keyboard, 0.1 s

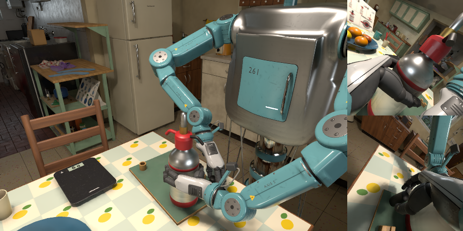R 124 529 605, 0 100 0, 28 0 -96, 45, tips 15 18 124, 24 77 125, 6 77 125. L 21 461 589, -13 17 98, 99 0 13, 88, tips 15 6 124, 21 -98 125, 4 -96 127. Base. Camera 594, -1 42 91, 100 2 0

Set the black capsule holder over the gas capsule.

R> f3 L> x15
